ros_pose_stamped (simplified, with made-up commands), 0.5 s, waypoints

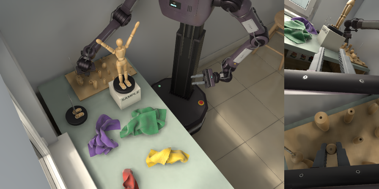R 401 -491 798, -35 -35 -87, -71 70 0, 18. L 192 149 843, 64 -76 12, -72 -54 43, 30. Base. Camera 1274 391 2207, -51 -28 -82, -46 89 -2
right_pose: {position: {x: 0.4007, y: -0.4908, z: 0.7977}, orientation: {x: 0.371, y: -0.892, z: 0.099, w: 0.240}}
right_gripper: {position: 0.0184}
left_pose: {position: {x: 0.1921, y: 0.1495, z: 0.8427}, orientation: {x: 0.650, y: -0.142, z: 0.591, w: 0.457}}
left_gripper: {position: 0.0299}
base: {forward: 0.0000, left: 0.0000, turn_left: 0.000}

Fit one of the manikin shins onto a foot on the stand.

right_pose: {position: {x: 0.4237, y: -0.4820, z: 0.9146}, orientation: {x: 0.449, y: -0.862, z: 0.099, w: 0.215}}
right_gripper: {position: 0.0102}
